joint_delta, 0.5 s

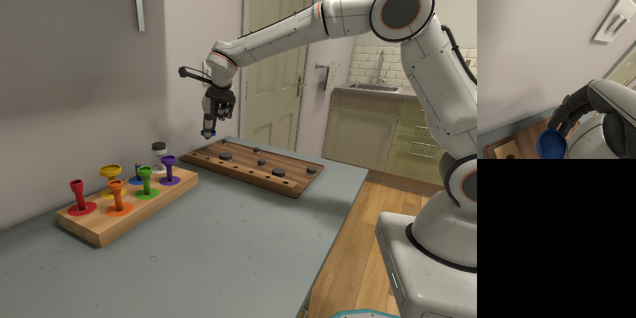R joints 14 29 81 -55 57 68, 747 -265 968, 15 0 -99, 29 -95 4, 47, tips 22 33 176, 34 101 178, 9 102 178, -14 58 81, -31 59 73. Torso joints 441. Base. Camera 405 593 1248, 24 -89 -39, -96 -27 3

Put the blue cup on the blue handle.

R431417568584434372485t501513497i499494499m500494499r500502498l500500498 B500500500
